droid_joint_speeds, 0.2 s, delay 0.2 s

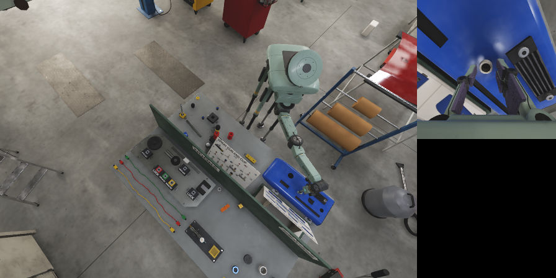R joints 0 102 -85 20 -90 102 -170, 924 121 109, 2 1 -100, -17 99 1, 40. Torso joints 595. Base. Camera 1151 -682 1581, -39 3 -92, -5 100 5

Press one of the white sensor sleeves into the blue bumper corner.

[0.01, 0.00, 0.01, 0.01, 0.00, 0.00, 0.00, 0.67, 0.000, 0.000, 0.000, 0.00]
